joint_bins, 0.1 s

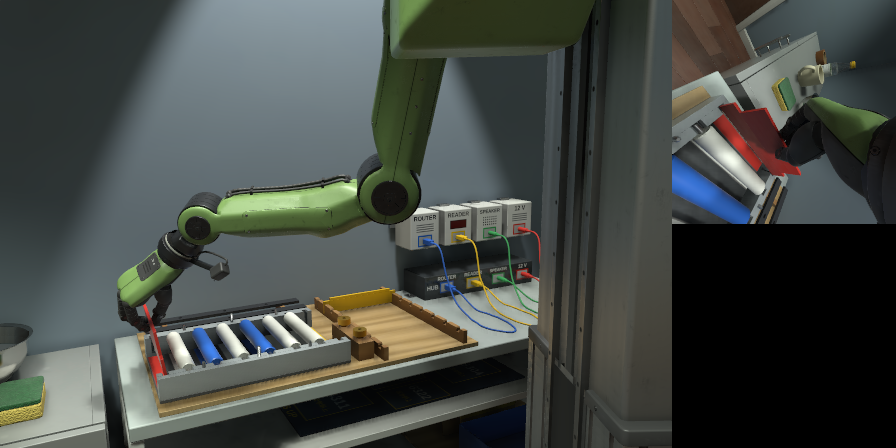R joints 3 13 84 -46 -38, 517 -310 116, 16 -56 -81, 88 45 -14, 0, tips 15 40 124, 23 55 125, 7 55 125, -10 42 56. Torso joints 925. Base. Camera 182 591 437, 2 -98 -18, -100 -1 -3

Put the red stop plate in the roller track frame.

128 128 126 131 128 0 128 128 128 128 128 128 128 128 128 128 128 128 128 128 128 128
